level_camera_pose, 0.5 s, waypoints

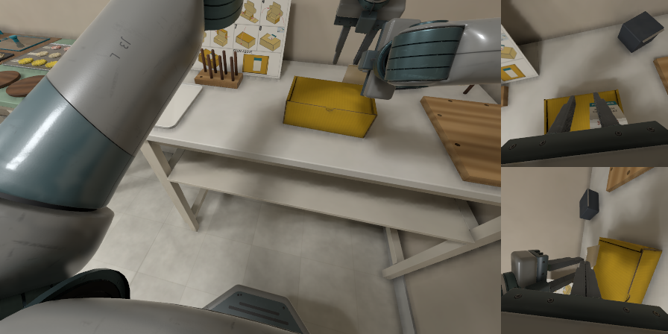R 294 226 521, 23 42 88, -10 91 -41, 0. L 277 244 608, 12 90 42, 96 1 -29, 45. Base. Camera 409, 0 77 64, 100 0 0
R574556380523542588490591459000 L569561402512590542596501471045 B500500500

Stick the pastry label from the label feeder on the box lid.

R562569376526542587488591460000 L569561402512590542596500472045
